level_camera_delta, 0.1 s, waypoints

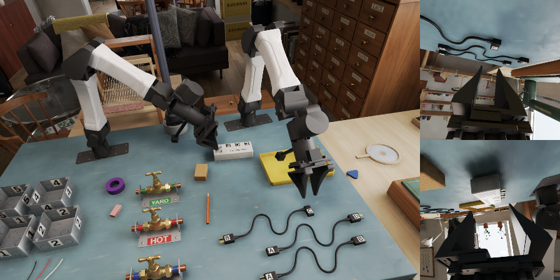R -30 581 702, 76 65 0, -2 3 100, 75. L 223 581 455, 17 68 -71, 97 1 24, 31. Camera 1432, -5 63 77, 100 8 0

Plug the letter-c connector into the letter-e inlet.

R501500500 L500500500
